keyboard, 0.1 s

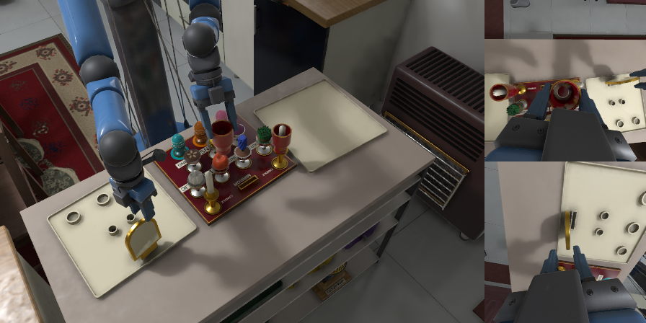R -262 841 549, 2 100 -3, -84 4 53, 32. L -68 734 719, 19 88 -43, -92 0 -40, 55. Base. Camera 1029, -2 77 64, 100 2 0

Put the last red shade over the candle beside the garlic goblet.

R> a4 f3 s4 e2 L> a11 f2 s13 x5
